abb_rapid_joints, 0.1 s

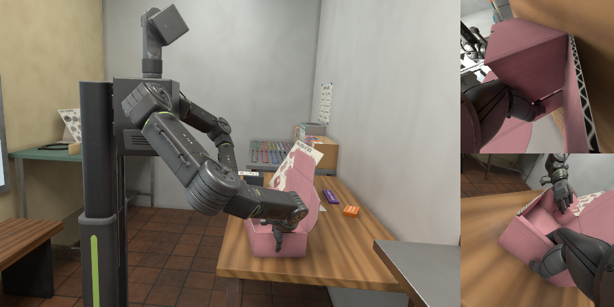R joints 46 44 -73 85 -84 51 115, 467 -150 30, 0 1 -100, 3 100 1, 17, tips 13 30 102, 18 60 105, 3 61 105, -10 61 102, -23 59 92. L joints 63 41 -120 103 -46 -44 46, 503 99 55, 90 10 -43, -9 99 5, 0, tips 13 -32 104, 14 -41 105, 5 -38 53, -9 -36 47, -18 -35 43. Torso joints 785. Base. Camera 234 -1055 503, 8 98 -19, 100 -7 4
T_ROB_R: MoveAbsJ [45.8,44.5,-72.5,84.9,-84.3,51.2,114.6], vmax, fine, tool0;
T_ROB_R: g_MoveTo 17.2;
T_ROB_R: Set_thumb [13.3,30.5,102.2];
T_ROB_R: Set_index [17.7,59.6,105.1];
T_ROB_R: Set_middle [3.3,61.0,104.7];
T_ROB_R: Set_ring [-10.4,61.2,101.7];
T_ROB_R: Set_little [-23.0,59.4,91.9];
T_ROB_L: MoveAbsJ [63.2,40.8,-120.4,102.9,-46.0,-43.8,46.4], vmax, fine, tool0;
T_ROB_L: g_MoveTo 0.0;
T_ROB_L: Set_thumb [13.3,-32.0,103.9];
T_ROB_L: Set_index [14.4,-40.7,104.5];
T_ROB_L: Set_middle [5.3,-37.6,52.6];
T_ROB_L: Set_ring [-8.8,-35.9,46.7];
T_ROB_L: Set_little [-18.3,-34.7,43.0];
Set_torso [785.4];
Set_base [0.0,0.0,0.0];

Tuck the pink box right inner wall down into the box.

T_ROB_R: MoveAbsJ [45.9,44.4,-72.6,85.0,-84.5,51.1,115.0], vmax, fine, tool0;
T_ROB_R: g_MoveTo 0.0;
T_ROB_R: Set_thumb [16.3,53.0,91.7];
T_ROB_R: Set_index [17.2,43.7,100.1];
T_ROB_R: Set_middle [3.3,54.3,102.7];
T_ROB_R: Set_ring [-10.2,58.0,100.9];
T_ROB_R: Set_little [-23.0,56.5,91.9];
T_ROB_L: MoveAbsJ [62.6,40.7,-120.4,102.4,-47.1,-44.5,46.7], vmax, fine, tool0;
T_ROB_L: Set_thumb [22.3,-70.6,77.1];
T_ROB_L: Set_index [23.3,-7.9,78.7];
T_ROB_L: Set_middle [5.3,-37.2,52.9];
T_ROB_L: Set_ring [-9.0,-36.2,46.3];
T_ROB_L: Set_little [-17.7,-33.9,43.7];
